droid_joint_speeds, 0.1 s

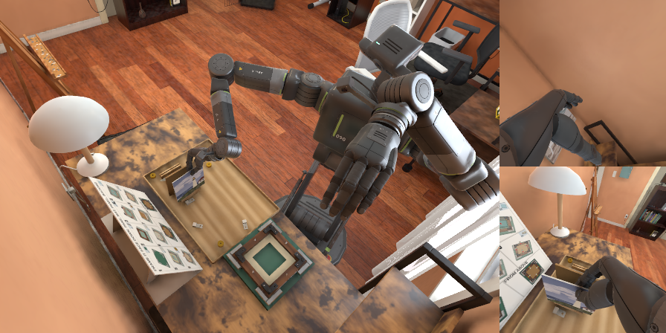R joints 95 72 -115 117 44 -95 163, 415 -465 167, 41 -10 -90, -24 -97 0, 0, tips 15 38 124, 23 51 126, 6 51 125, -10 42 56, -22 42 51. L joints 123 13 -66 72 49 -88 51, 569 38 710, 59 0 -81, -81 0 -59, 96, tips 15 12 123, 21 -106 124, 4 -106 125, -13 -107 122, -28 -104 102. Torso joints 322. Base. Camera 893 35 1145, -53 -27 -81, -56 82 8

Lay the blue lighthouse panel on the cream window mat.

[0.22, 0.01, 0.18, 0.30, 0.08, -0.30, -0.31, 1.00, 0.000, 0.000, 0.000, 0.000, 0.000, 0.000, 0.000, 0.000, 0.000, 0.000, 0.000, 0.000, 0.000, 0.000, 0.000, 0.00, 0.00, 0.00, 0.00, 0.00, 0.00, 0.00, 0.00, 0.000, 0.000, 0.000, 0.000, 0.000, 0.000, 0.000, 0.000, 0.000, 0.000, 0.000, 0.000, 0.000, 0.000, 0.000, 0.000, 0.000, 0.000, 0.00]
